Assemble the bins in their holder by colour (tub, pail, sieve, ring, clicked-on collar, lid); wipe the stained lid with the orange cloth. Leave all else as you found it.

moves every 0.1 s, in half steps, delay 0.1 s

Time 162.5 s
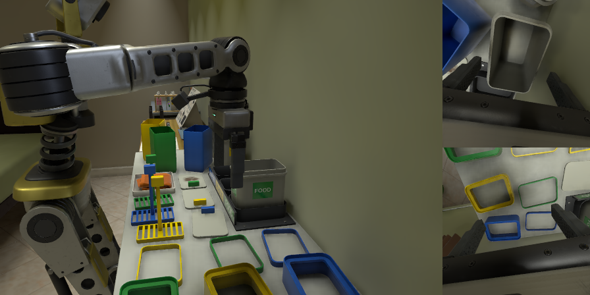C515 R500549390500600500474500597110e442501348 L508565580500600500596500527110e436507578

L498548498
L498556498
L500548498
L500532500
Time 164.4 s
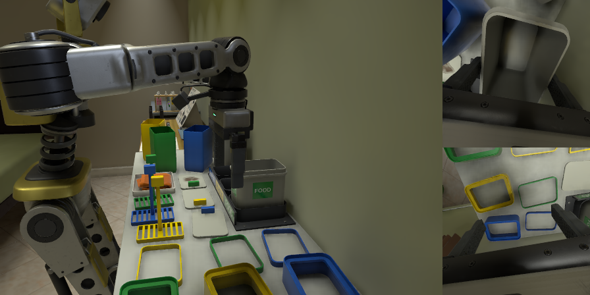C515 R500549390500600500474500597110e442501348 L508570575500600500592500540105e436509578

L506442446500462500500
L506452438500462500500
L507462434500462500500
L508474428498462500500
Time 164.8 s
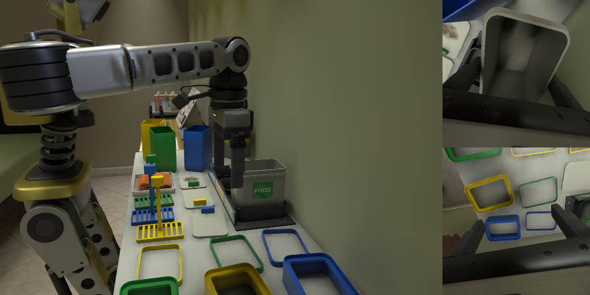C515 R500549390500600500474500597110e442501348 L510560562499600501576500565105e439505575

L508482424498462500500
L508490424500462500500e523492474
L510494425500464500500e527492469
L510498425500464500500e526498466
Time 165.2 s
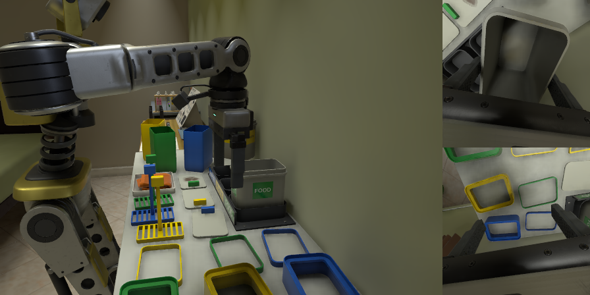C515 R500549390500600500474500597110e442501348 L511558547500600500557500582105e442504571

L510502425500462500500e524504464
L510504425500462500500e526502461
L510506425500462500500
L510506425500462500500
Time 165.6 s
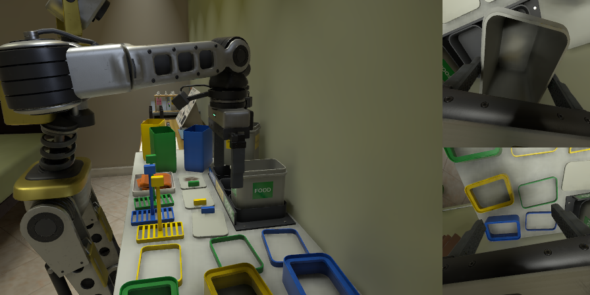C515 R500549390500600500474500597110e442500348 L513559530499600500532500595105e448504563

L510506425500464498500
L510508425500464498500
L510508427500462500500
L510508429498464500500
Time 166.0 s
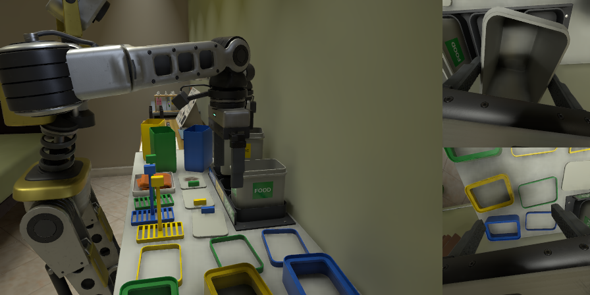C515 R500549390500600500474500597110e442501348 L516561514500600500503500600105e453506553

L507508434500468500500
L505506452500476500500
L503502470500484500500e507494475
L501500486
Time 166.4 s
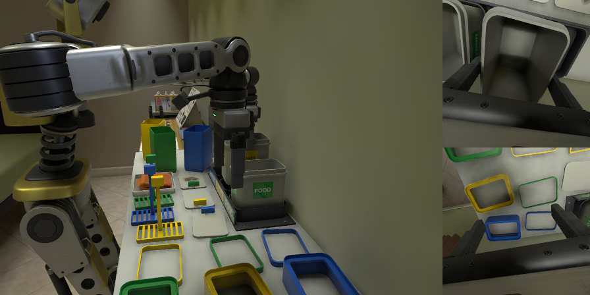C515 R500549390500600500474500597110e442501348 L517564501500600500480500598105e457507540

L500496496
L500496502500500500500
hold
hold
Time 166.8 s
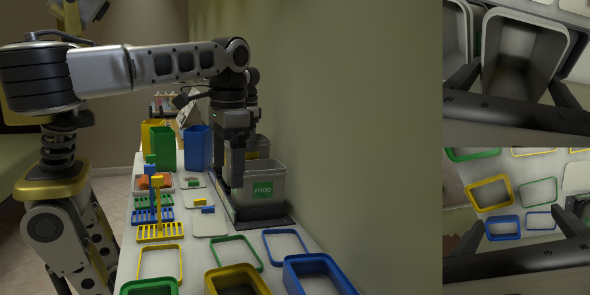C515 R500549390500600500474500597110e442501348 L517564500500600500479500598105e457507540

hold
L498504500
L498510500
L498518502500498500500
L500520502
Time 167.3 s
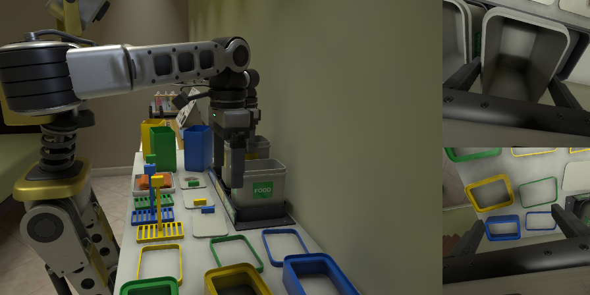C515 R500549390500600500474500597110e442501348 L517567500500600500479500598105e457508540

L500522500
L498522498
L498522498
L500522500
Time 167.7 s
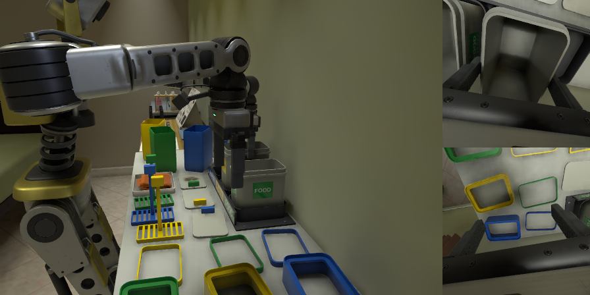C515 R500549390500600500474500597110e442501348 L517572500500600500478500598105e457511540

L500520500
L498516500
L498508500
L500500500
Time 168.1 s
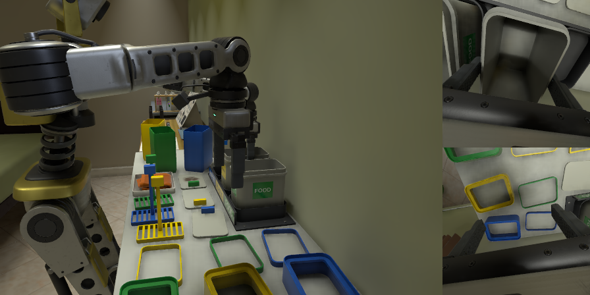C515 R500549390500600500474500597110e442501348 L517576500500600500478500598105e457514539

hold
hold
L500502500500500500510
hold
hold
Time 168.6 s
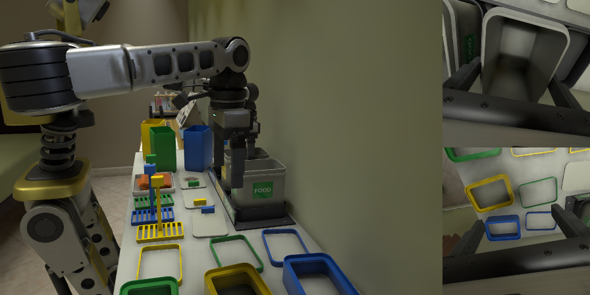C515 R500549390500600500474500597110e442501348 L517576500500600500478500598110e457514539

hold
hold
hold
L500486500
L500466502
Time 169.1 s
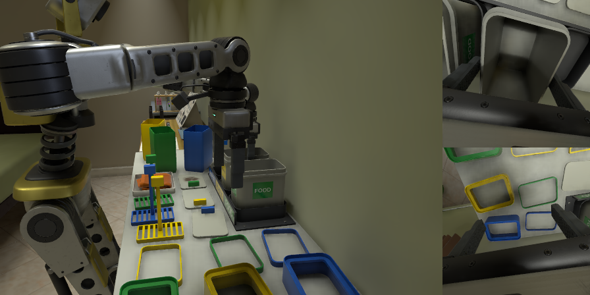C515 R500549390500600500474500597110e442501348 L517576500500600500478500598110e457514539

L497442514500492498500
L491426529500484496500e493456546
L484426557503474494500
L480436578503468494500
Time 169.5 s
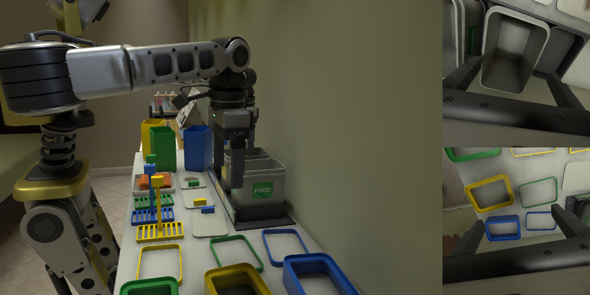C515 R500549390500600500474500597110e442501348 L515561507503600501467500594110e455505549

L478452592503468492500
L479468600503468492500
L479482604505466494500
L481492607505466494500
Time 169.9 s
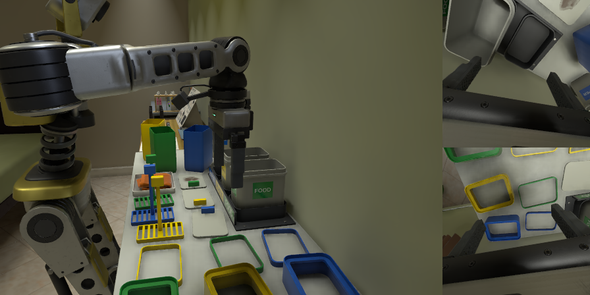C515 R500549390500600500474500597110e442501348 L510553529508600505444500583110e446502566

L485500607507468495500e456496556
L485504609507466495500e456496552
L485506609507466495500e455496546
L485508609507468495500e460500540
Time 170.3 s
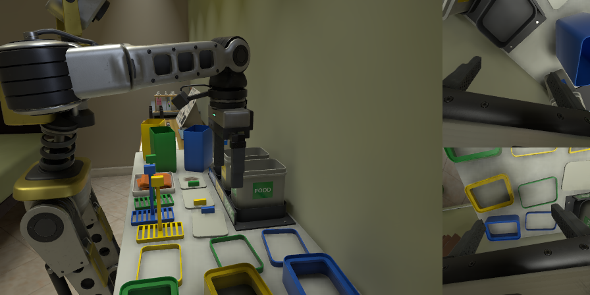C515 R500549390500600500474500597110e442500348 L507554553510599512425500566110e436502578

L485510607507468495500e460502534
L485514607507466495500e465502530
L485514609508466497500
L485514609508468497500
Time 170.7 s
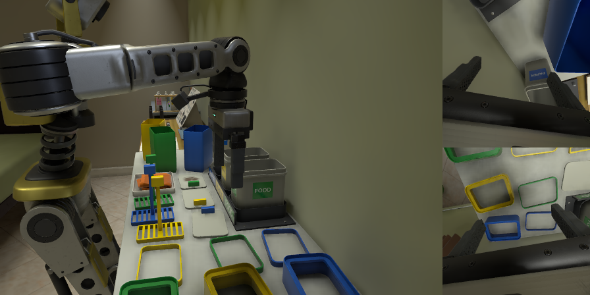C515 R500549390500600500474500597110e442500348 L504556577510598520411500545110e429502585

L485514607508468497500
L485514609508466497500
L485514609508466497500
L485514607510468499500
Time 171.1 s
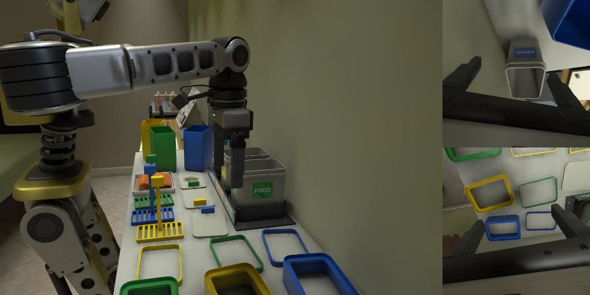C515 R500549390500600500474500597110e442501348 L501559598506596526403500523110e425504587

L485514601510470499500e509502495
L486514591508472499500e511498491
L489512569506478499500e517506490
L494508542504486500500e513506489
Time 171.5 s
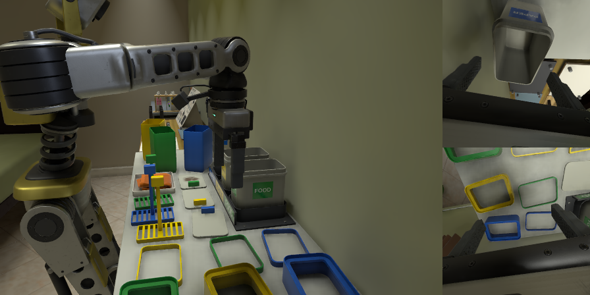C515 R500549390500600500474500597110e442500348 L497562621500594533400500499110e427505585

L498504518
L500500504
L500498500
hold
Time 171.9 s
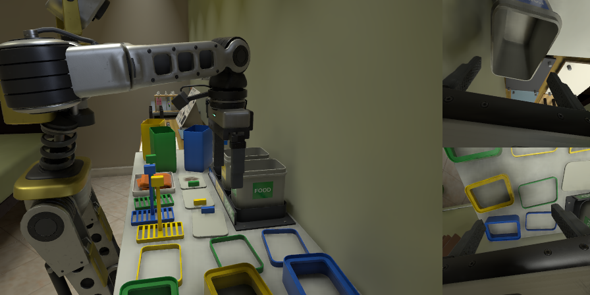C515 R500549390500600500474500597110e442500348 L497563623499594534400500497110e428505584

L500502500
L500514498
L498532498
L500550500
L500560500
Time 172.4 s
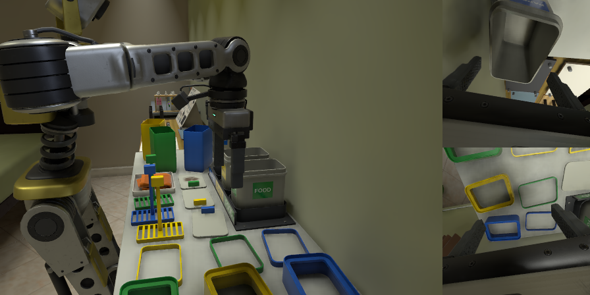C515 R500549390500600500474500597110e442500348 L497568623499594534400500497110e429508584

L500550500
L500534500
L500516500
hold
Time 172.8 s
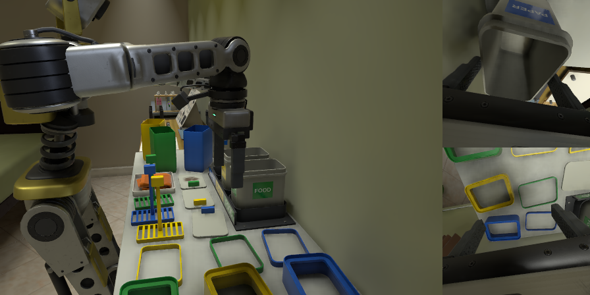C515 R500549390500600500474500597110e442500348 L497577623499594534400500497110e430512583

hold
L500500500500500500485
hold
hold
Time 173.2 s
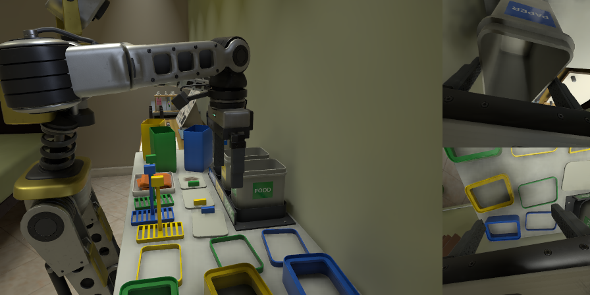C515 R500549390500600500474500597110e442500348 L497577623499594534400500497104e430512582

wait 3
L500486498
L500468496
L504436484502502498500
L505410470502506498500
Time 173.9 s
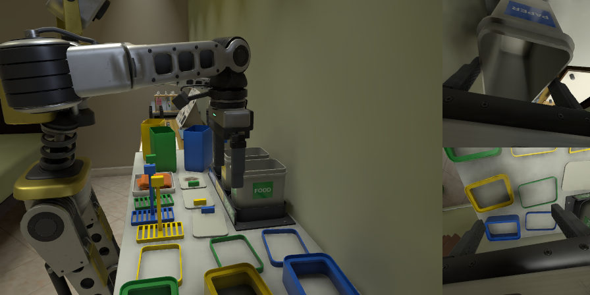C515 R500549391500600500474500597110e442500348 L497571622499594534400499498105e428509584

L508398463500518500500e480452518
L508398461498528500500e478452518
L508400459500534500500e476460514
L509400455500536500500e483460508
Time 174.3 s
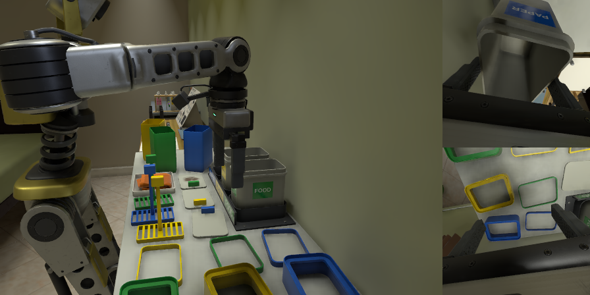C515 R500549391500600500474500597110e442500348 L498549613505594534401500517105e424500588

L509402451500534500500e490460503
L510404445500534498500e492464501
L511420431500534498500e498470498
L513438417500534500500e507476493
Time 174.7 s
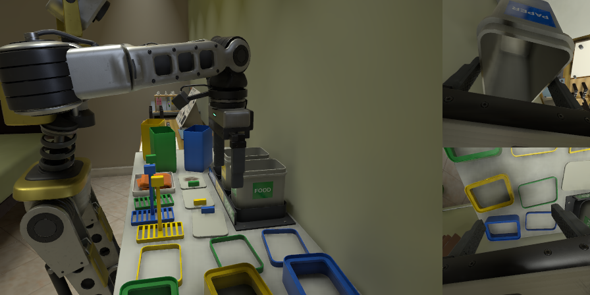C515 R500548391500600500474500597110e442500348 L501530601515594531409500542105e422492588

L516466403500536500500e511486491
L517494397500536500500e513496491
L515522399500534500500e517508492
L514540403500534500500e517514492
